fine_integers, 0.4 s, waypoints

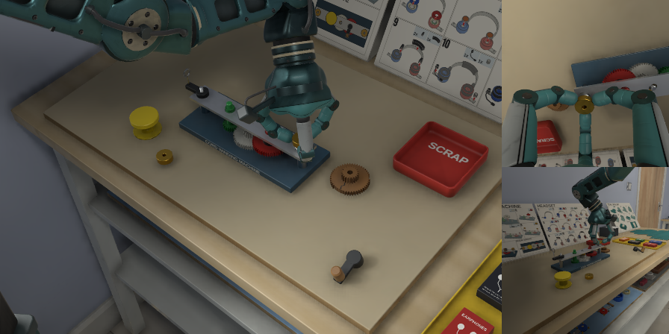R 369 -344 75, 0 0 -100, 96 26 0, 25, tips 0 -22 136, 17 10 135, -18 10 136. Base. Camera -441 -454 894, 67 16 -72, 13 -99 -9
36931,-34412,7460,19048,24981,-42,2530,0,-2180,13602,1749,1010,13524,-1806,1043,13561,0,0,0

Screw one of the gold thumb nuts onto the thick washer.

36829,-34370,7445,6375,30751,19,2706,0,-2307,13521,1820,1093,13454,-1843,1107,13476,3,1,-4
